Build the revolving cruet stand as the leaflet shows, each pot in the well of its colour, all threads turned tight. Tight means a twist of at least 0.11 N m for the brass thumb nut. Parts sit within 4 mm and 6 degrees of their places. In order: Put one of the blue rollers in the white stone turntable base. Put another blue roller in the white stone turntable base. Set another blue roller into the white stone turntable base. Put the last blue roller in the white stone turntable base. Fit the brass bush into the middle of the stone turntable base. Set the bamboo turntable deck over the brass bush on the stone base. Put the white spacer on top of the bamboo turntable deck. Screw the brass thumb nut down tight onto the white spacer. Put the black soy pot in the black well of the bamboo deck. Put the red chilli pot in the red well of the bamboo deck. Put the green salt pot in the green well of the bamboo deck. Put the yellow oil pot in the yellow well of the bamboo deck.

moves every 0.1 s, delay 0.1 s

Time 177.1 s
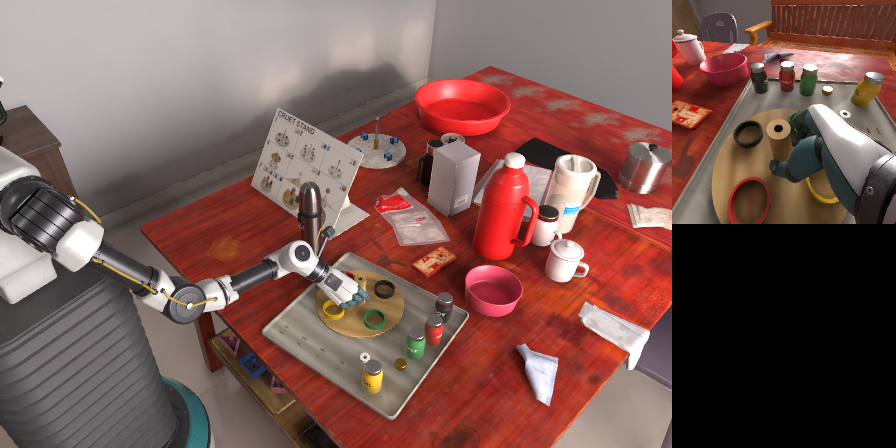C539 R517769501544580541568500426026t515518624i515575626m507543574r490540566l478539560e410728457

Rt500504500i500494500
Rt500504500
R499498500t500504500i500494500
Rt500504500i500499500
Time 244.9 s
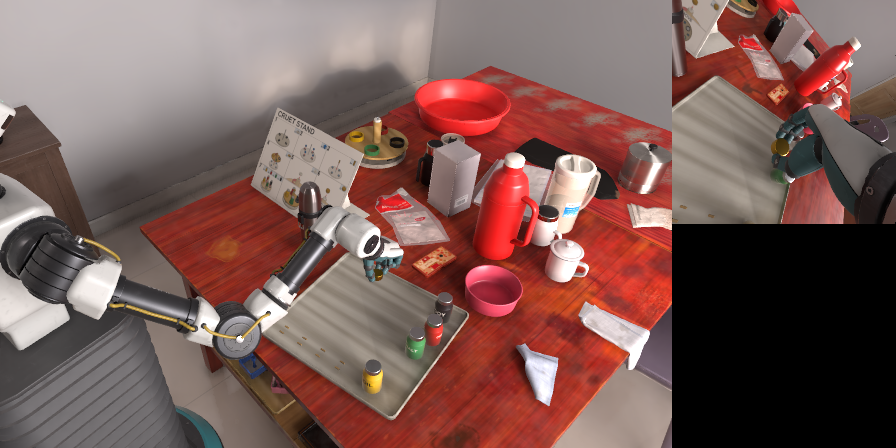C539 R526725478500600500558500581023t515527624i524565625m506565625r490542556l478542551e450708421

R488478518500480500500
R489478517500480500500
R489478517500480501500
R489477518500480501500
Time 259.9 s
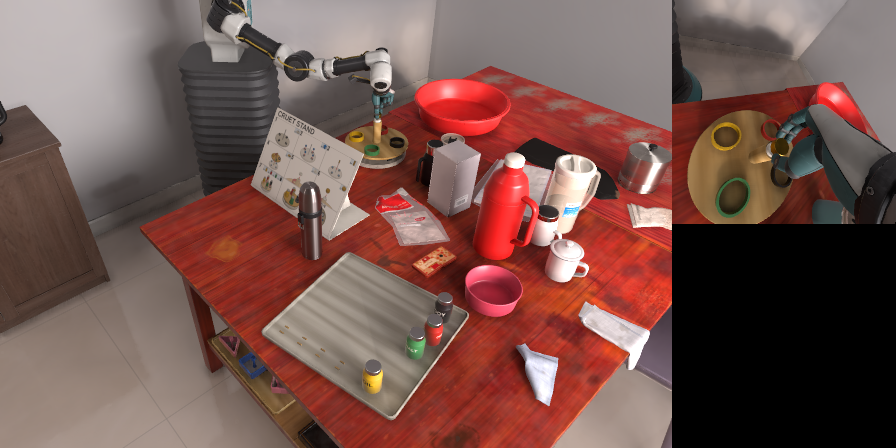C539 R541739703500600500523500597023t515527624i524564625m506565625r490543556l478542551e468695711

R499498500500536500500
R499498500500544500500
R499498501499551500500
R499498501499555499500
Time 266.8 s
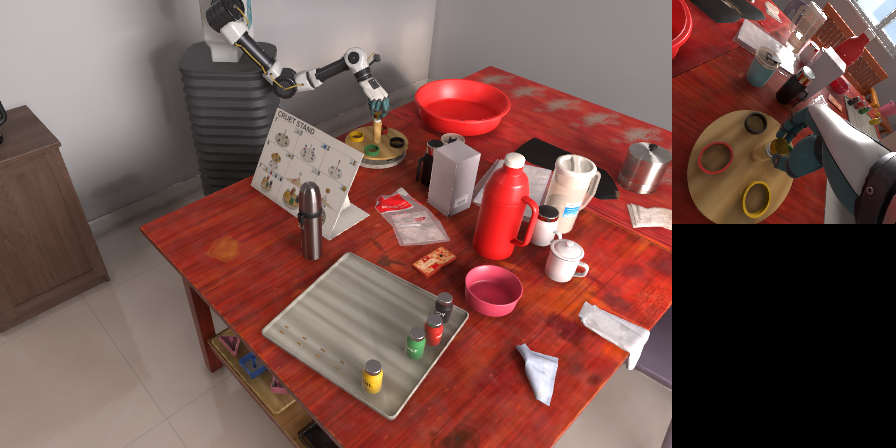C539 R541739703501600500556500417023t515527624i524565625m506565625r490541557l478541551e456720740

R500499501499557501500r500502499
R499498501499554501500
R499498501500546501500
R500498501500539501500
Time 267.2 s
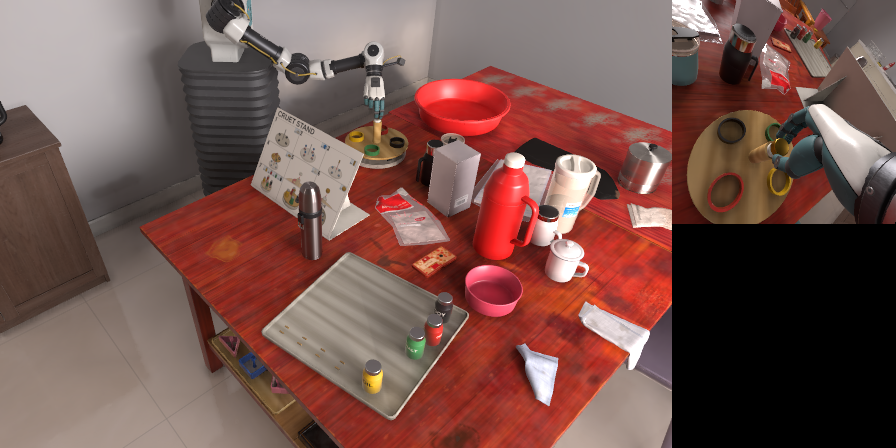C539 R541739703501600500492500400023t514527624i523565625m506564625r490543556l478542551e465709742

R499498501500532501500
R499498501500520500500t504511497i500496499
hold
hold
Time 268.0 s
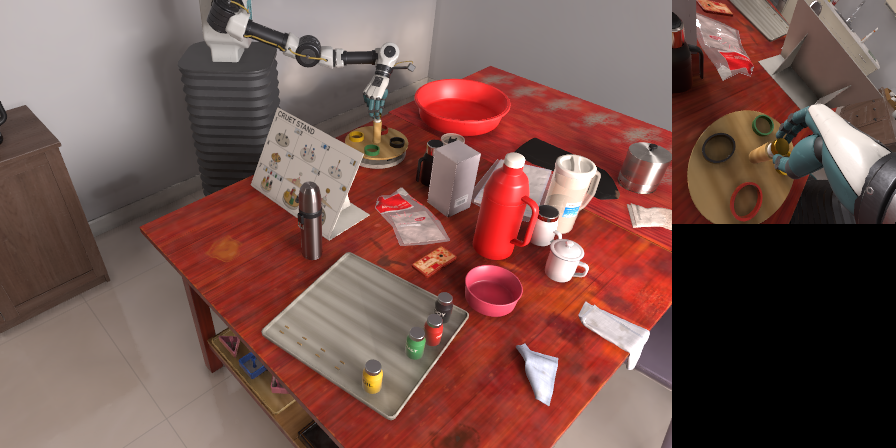C539 R541739703501600499450500414023t513527624i524565625m506565625r490543555l478542551e475693741

R499499502501476501500t500496500i500504500m500504500
R498499502500467501500i500504500m500504500
R498498502500459500500
R498497501500452500500t501499500i500502500m500502500r500499502l500499501
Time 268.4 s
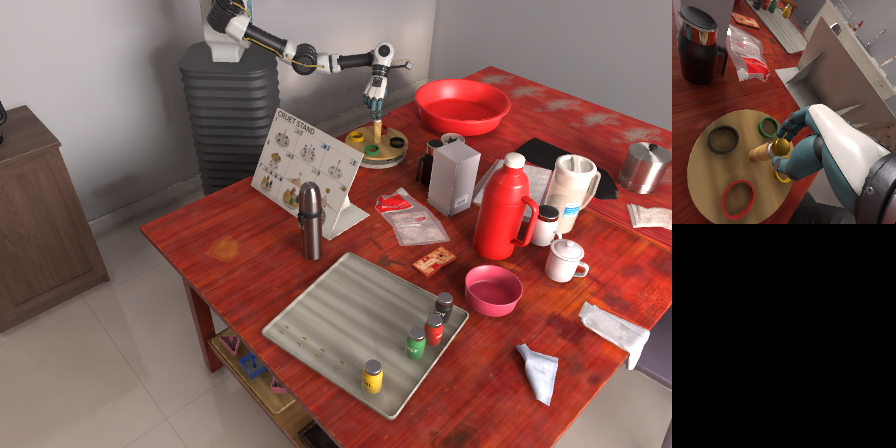C539 R542740703500600500475500403031t513523624i524569625m506569625r490543555l478542551e469704742

R498498501500446500500t502499500i500502500r500498506l500498505
R499498501500443500500m500501500r500498504l500499504
R499498501500441500500r500498507l501499506
R499497500499441500500r500499505
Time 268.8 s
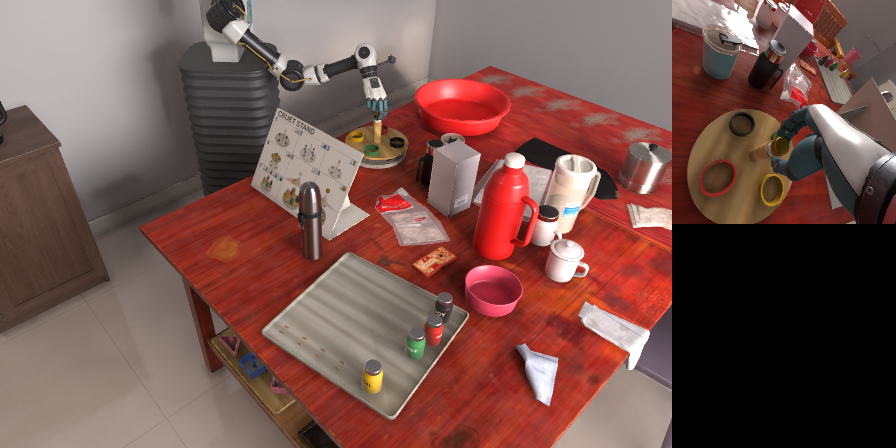C539 R541740703500600500543501410034t514522624i524571625m506571625r490541560l478540554e457719741

R499498500499441500500l501499504
R499498501500441500500r500500502l500500502
R499498501501441500500
R499497501501441500500
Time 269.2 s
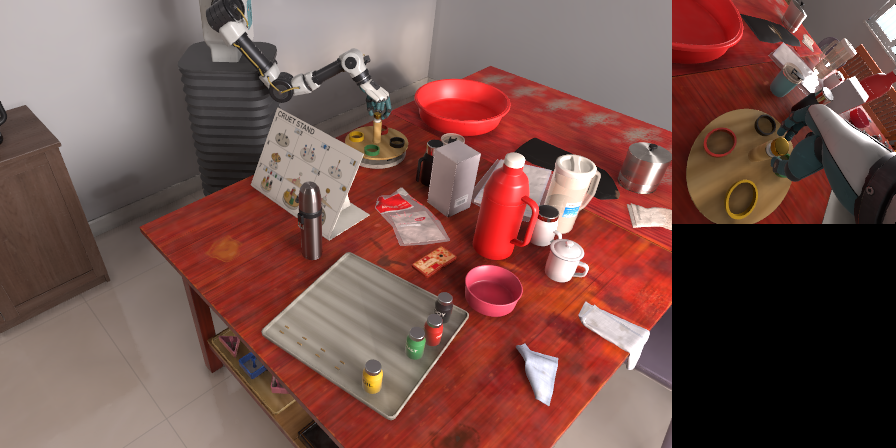C539 R541740703500600499595500468034t515522624i524571625m506571625r490540565l479539559e449725729

R499498501501440500500
R499498501501441500500
R499497501501442500500
R499497500501444501500
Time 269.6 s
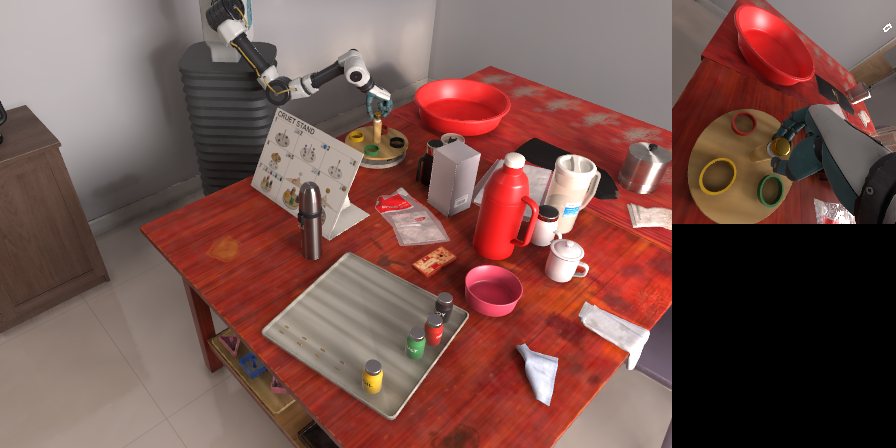C539 R541740703500600499589500546034t515522624i524571625m506572625r490540566l478539560e450719712

R499497501501450501500
R499497501501459500500
R499497501500465500500
R499497501500475500500
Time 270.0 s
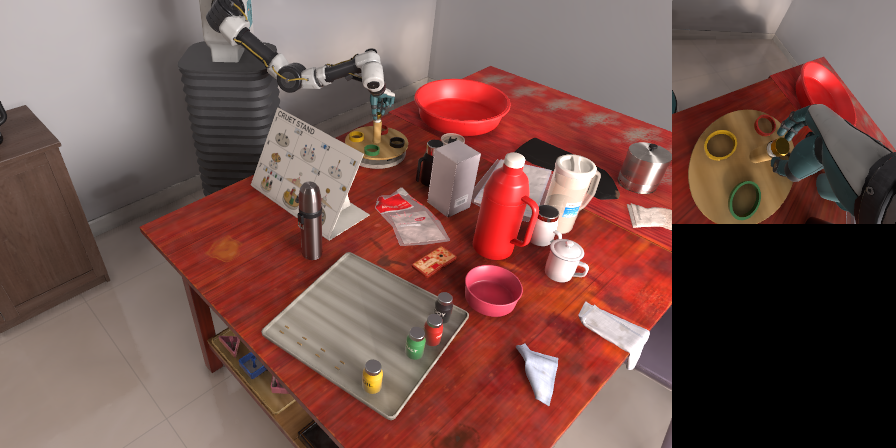C539 R541740703500600500540500592035t515522624i524571625m506572625r490540566l478539560e463703710

R498497502500487500500
hold
hold
hold
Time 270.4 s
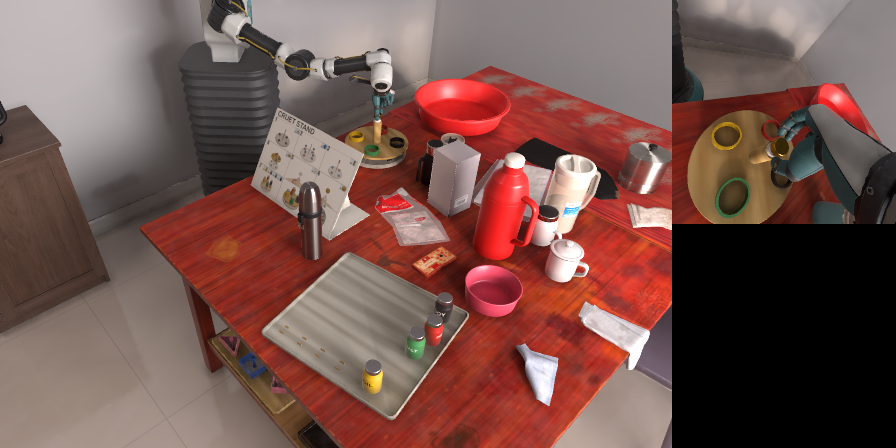C539 R541740703500600500518500598035t515522624i524571625m506572625r490540566l478539560e469694711

R499498501t500504500i500497500m500495500
hold
Ri500497501m500495500
R498498501500502500500t500503501i500497501m500495500
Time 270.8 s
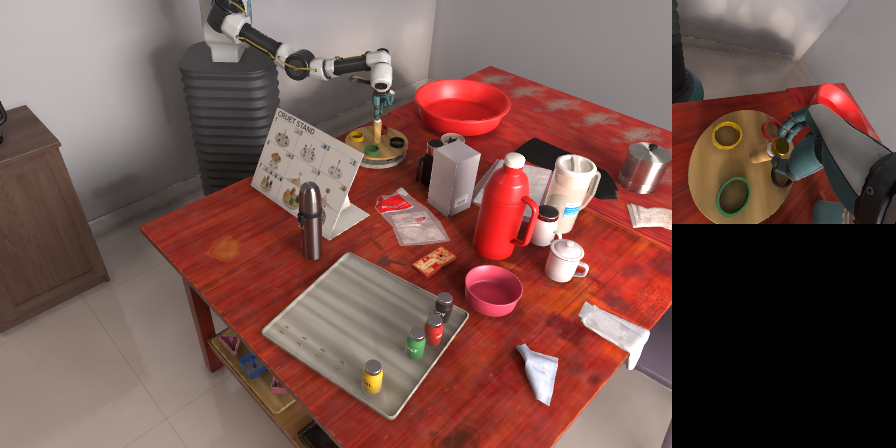C539 R541740703500600500518500598029t515525624i524569625m506568625r490540566l478539560e469694711

R498498501499512500500i500496500m500495500
R498498501499523500500t500498500i500494500m500499500
R498498501500531499500t501502499i500498499m500498499
R498499501500541499500t501507498i499498499m500496498
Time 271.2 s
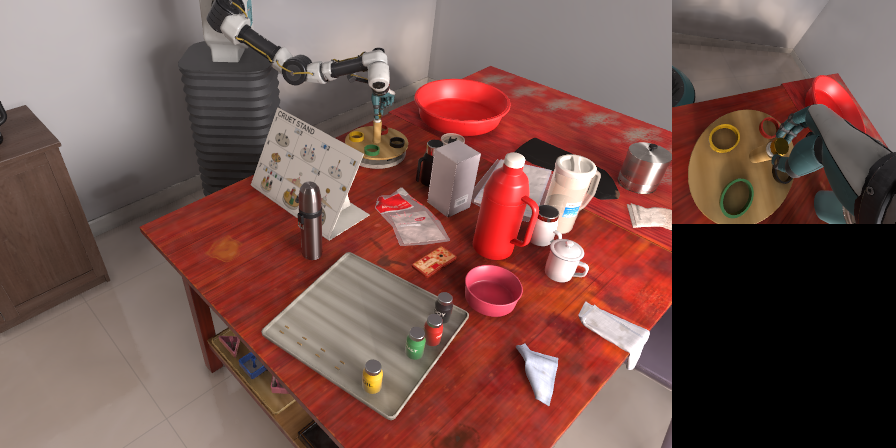C539 R541739703500600499532501595025t514525625i524566626m506565626r490540566l478539560e465700710

R499499500500550499500t501512498i499496499m500494498r500500497l501500497
R499499501500555500500t501512497i499493498m500492497
R499498501500558500500r500500497
R499499501500559500500r500500497l501500498
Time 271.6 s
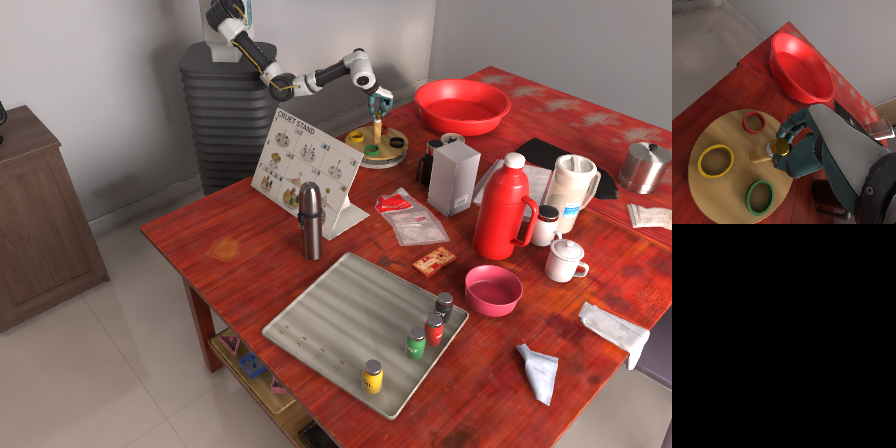C539 R541740703500600499582500558023t515528624i524566626m506566626r490540563l479539557e452717710

R499499501500559499500l501500498
R499498501500559499500t501511498r500500497l500500498
R499498501500560500500r500500497l500500498
R499499501499559501500
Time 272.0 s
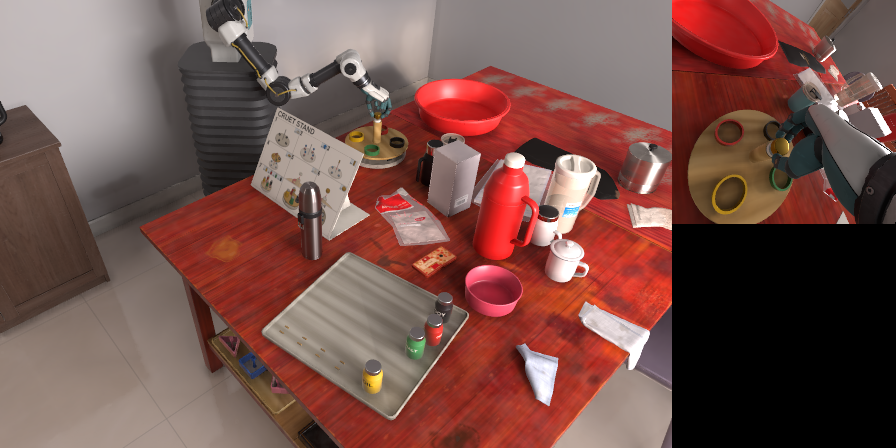C539 R541740703501600500598500481023t515527624i524565625m506565625r490540560l479539555e448725725

R499499501499560501500r500501498l500501498
R499499501499559501500
R499499501499559500500
R499498501499558500500r499501499l500501499
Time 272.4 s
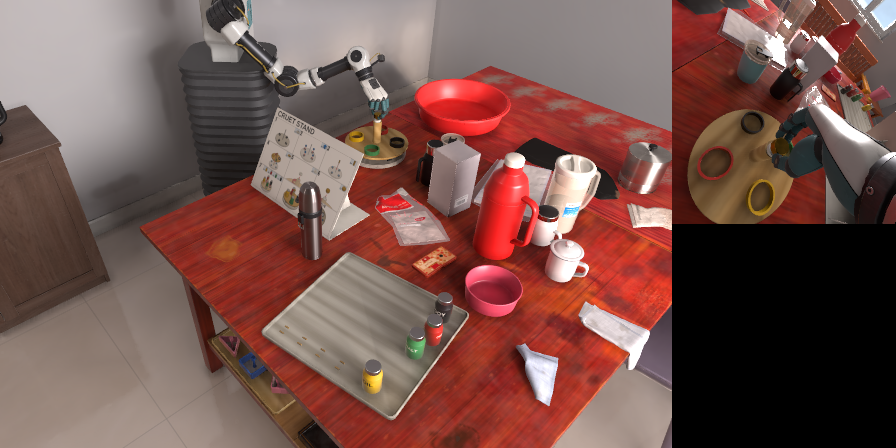C539 R541740703500600500555500416023t515527624i524565625m506565625r491541558l479540553e455721740

R499498501499556500500
R499498501500549500500
R499498501500541500500r500501499l500501499
R499498501500535500500
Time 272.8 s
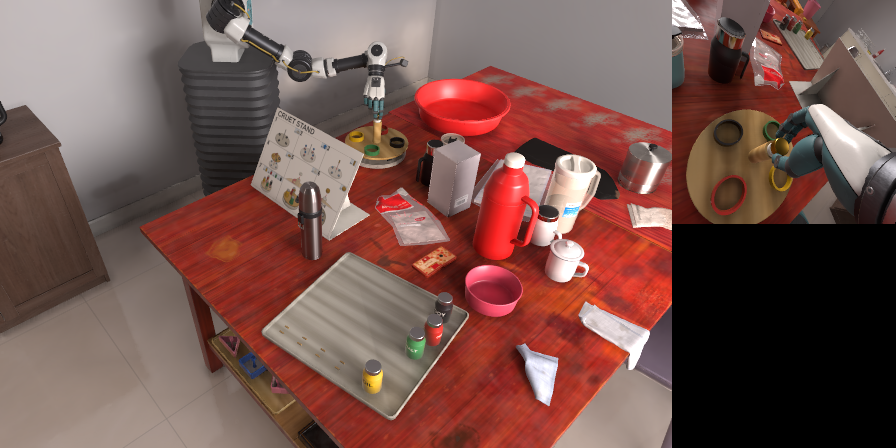C539 R541740703500600500477500403023t515527624i524565625m506565625r490541557l478541552e470702742

R499498501500526500500t501510498i499495499m500494498r500501499
R499498501500514500500t501508498i499496499
Rr500501500
hold
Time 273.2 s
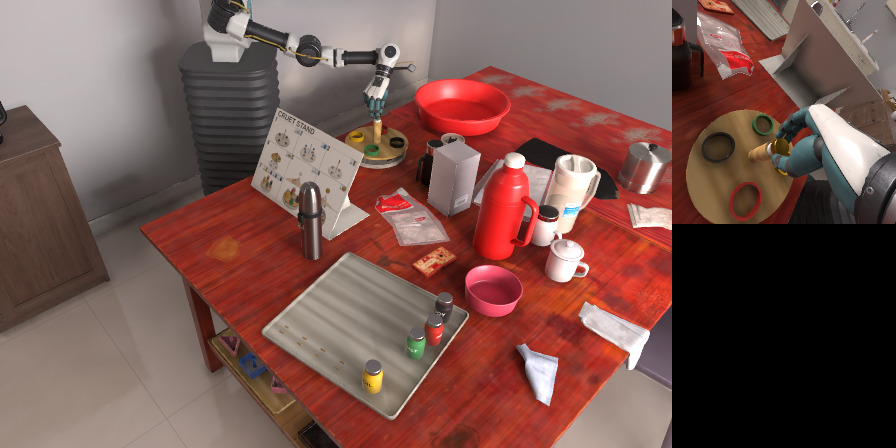C539 R541740703500600500449500414023t514527624i524565625m507565626r490542556l478542551e475692741

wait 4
R499499501
hold
hold
Rt501506499i499497500m500496499
R499499501500498500500t500502500i500499500m500499500
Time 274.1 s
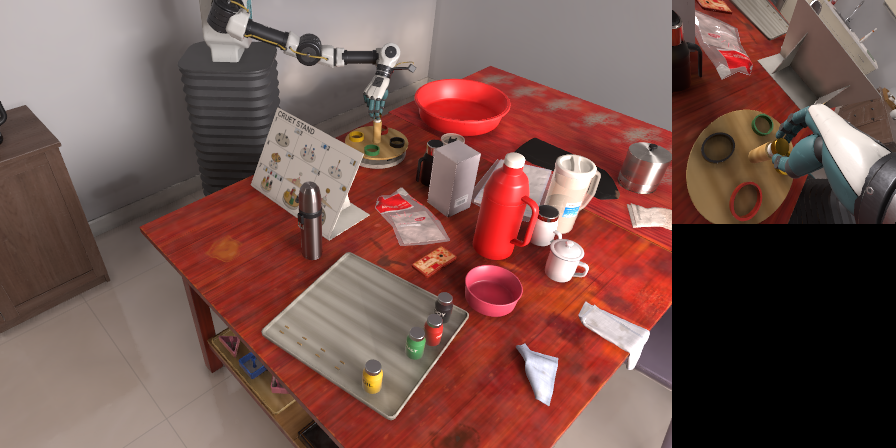C539 R541740703500600500449500414023t514527624i524565625m507565626r490543556l478542551e475692741

R500499501500488499500t500499500i500501500m500501500
R499499501500476499500t500497500i500503500m500503500
R498499502499468500500t500495500i500506500m500506500
R498498502499460500500t501495500m500506499r500498504l500500503
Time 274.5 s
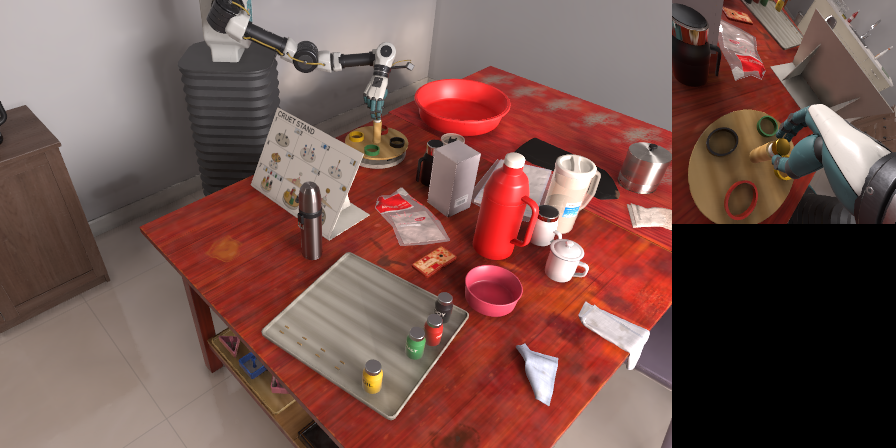C539 R542740703500600500468500405028t514525624i524567626m507568626r490543556l478542551e472699741

R499498501500454500500t501498500m500503499r500499504l501498505
R498499500500447500500r500498507l501497505
R498498500499444500500i499501500l501498504
R498498501499442500500r500499505l500500503
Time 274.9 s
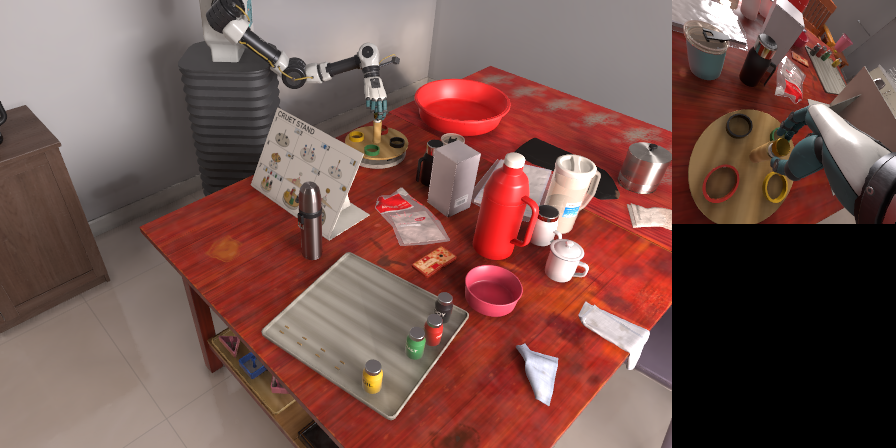C539 R542740703500600500532500405035t515522624i524571626m507572625r490541562l479539556e460716742

R499498501500441500500r500500502l500500502
R499498500500440500500r500500502l500500502
R499498500500440500500
R499498501500441500500
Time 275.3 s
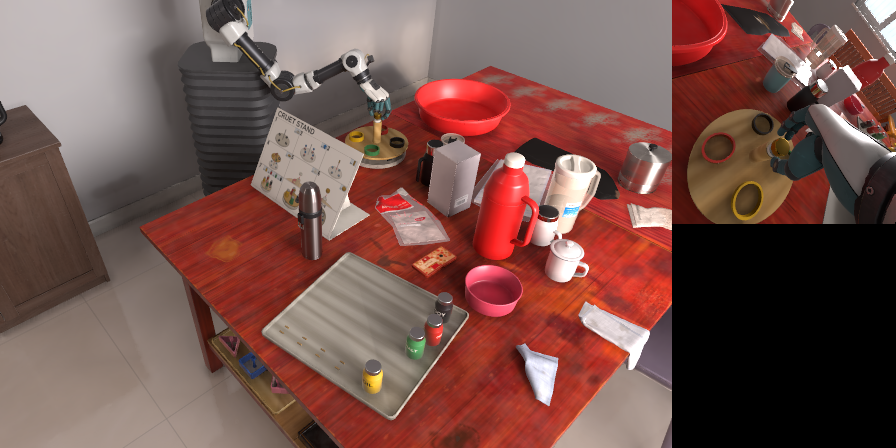C539 R541740703500600500590500456036t515522624i523572626m507572625r490540566l479539559e450725733

R500498501500440500500
R499498501501441500500
R499498501501441500500
R499497501501442501500
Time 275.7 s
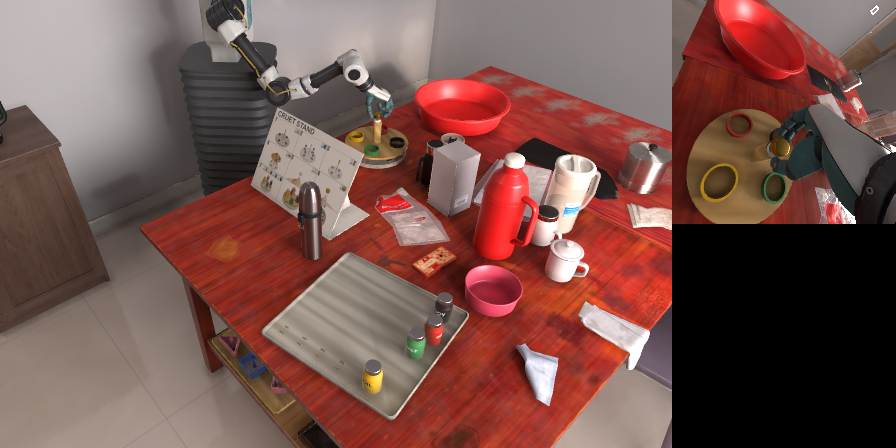C539 R541740703500600499594500535036t515522624i523572626m507572625r490540566l479539559e448722716

R499497501501443501500
R499497501501449500500
R499497501501458500500
R499497501500465500500
